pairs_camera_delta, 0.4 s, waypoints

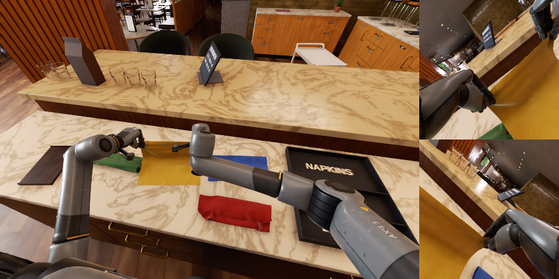R -48 7 723, -2 46 89, -6 -89 46, 0, tips 15 41 124, 24 53 125, 6 50 125, -13 48 121. L -289 26 710, 5 46 89, -18 88 -44, 0, tips 13 -49 122, 23 -45 123, 6 -57 128, -12 -44 119. Base. Head 12 46. Camera 644, 0 -70 -72

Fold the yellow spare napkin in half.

R: position x=+2 y=+0 z=+5 rotation rx=+0.2 ry=+0.0 rz=+0.1 thumb thumb_x=+6 thumb_y=+30 thumb_z=-14 index index_x=-2 index_y=-18 index_z=-8 middle middle_x=+0 middle_y=-10 middle_z=-5 ring ring_x=+0 ring_y=+0 ring_z=+0 | L: position x=-2 y=+0 z=+4 rotation rx=+0.1 ry=-0.2 rz=+0.1 grip=+1 thumb thumb_x=+7 thumb_y=-23 thumb_z=-12 index index_x=-1 index_y=+13 index_z=-7 middle middle_x=+0 middle_y=+15 middle_z=-8 ring ring_x=+0 ring_y=+0 ring_z=+0 | base forward=+0 left=+0 turn_left=+0.0
